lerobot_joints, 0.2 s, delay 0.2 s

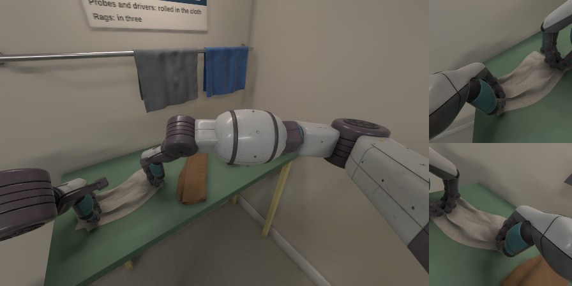R joints 116 38 -83 117 55 -65 58, 702 53 22, -3 13 -99, 88 48 4, 0, tips 23 52 151, 29 67 153, 6 69 154. L joints 120 64 -89 139 45 -90 99, 621 222 22, 7 -5 -100, -92 -38 -4, 0, tips 23 -49 151, 30 -68 153, 6 -68 152. Torso joints 268. Base. Head -17 33. Camera 266 -26 437, 80 -25 -54, -29 -96 0
{"right_j1.pos": 116.5, "right_j2.pos": 37.5, "right_j3.pos": -83.3, "right_j4.pos": 117.1, "right_j5.pos": 55.1, "right_j6.pos": -64.8, "right_j7.pos": 58.0, "right_grip.pos": 0, "right_thumb_x.pos": 22.9, "right_thumb_y.pos": 51.9, "right_thumb_z.pos": 150.9, "right_index_x.pos": 29.5, "right_index_y.pos": 67.2, "right_index_z.pos": 153.0, "right_middle_x.pos": 5.8, "right_middle_y.pos": 68.7, "right_middle_z.pos": 153.5, "left_j1.pos": 120.0, "left_j2.pos": 64.0, "left_j3.pos": -88.7, "left_j4.pos": 138.8, "left_j5.pos": 44.9, "left_j6.pos": -90.5, "left_j7.pos": 98.6, "left_grip.pos": 0, "left_thumb_x.pos": 22.6, "left_thumb_y.pos": -48.7, "left_thumb_z.pos": 151.4, "left_index_x.pos": 29.6, "left_index_y.pos": -67.8, "left_index_z.pos": 153.5, "left_middle_x.pos": 6.0, "left_middle_y.pos": -68.3, "left_middle_z.pos": 152.4, "t1.pos": 267.9, "forward.pos": 0.0, "left.pos": 0.0, "turn_left.pos": 0.0, "pan.pos": -17.0, "tilt.pos": 33.0}

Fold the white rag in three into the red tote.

{"right_j1.pos": 117.5, "right_j2.pos": 37.2, "right_j3.pos": -82.4, "right_j4.pos": 116.5, "right_j5.pos": 56.7, "right_j6.pos": -65.5, "right_j7.pos": 57.2, "right_grip.pos": 0, "right_thumb_x.pos": 22.7, "right_thumb_y.pos": 56.1, "right_thumb_z.pos": 149.1, "right_index_x.pos": 29.1, "right_index_y.pos": 64.6, "right_index_z.pos": 152.1, "right_middle_x.pos": 6.0, "right_middle_y.pos": 67.0, "right_middle_z.pos": 152.5, "left_j1.pos": 121.0, "left_j2.pos": 64.0, "left_j3.pos": -87.4, "left_j4.pos": 138.3, "left_j5.pos": 46.9, "left_j6.pos": -90.9, "left_j7.pos": 97.5, "left_grip.pos": 0, "left_thumb_x.pos": 22.6, "left_thumb_y.pos": -54.6, "left_thumb_z.pos": 149.5, "left_index_x.pos": 29.3, "left_index_y.pos": -63.6, "left_index_z.pos": 152.2, "left_middle_x.pos": 6.0, "left_middle_y.pos": -67.7, "left_middle_z.pos": 152.4, "t1.pos": 267.9, "forward.pos": -0.1, "left.pos": 0.0, "turn_left.pos": 0.0, "pan.pos": -17.0, "tilt.pos": 33.0}
